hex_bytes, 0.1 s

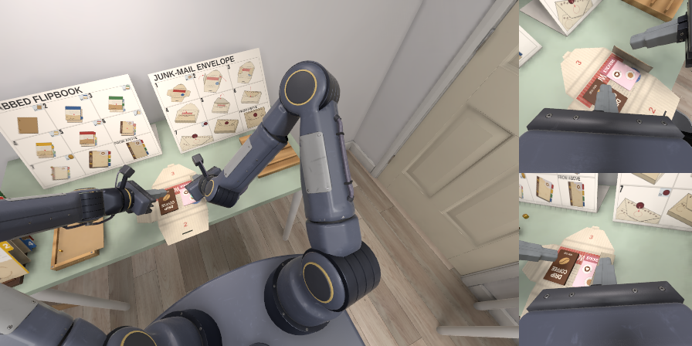R -211 632 415, -53 61 59, 74 -2 68, 0. L -321 644 363, 40 73 56, 80 2 -60, 0. Base. Camera 703, 0 82 57, 100 0 0

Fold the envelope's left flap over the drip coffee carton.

8237DB8148DF82E7BEFFF7C17AB7CF89D7C2778FFF800800800
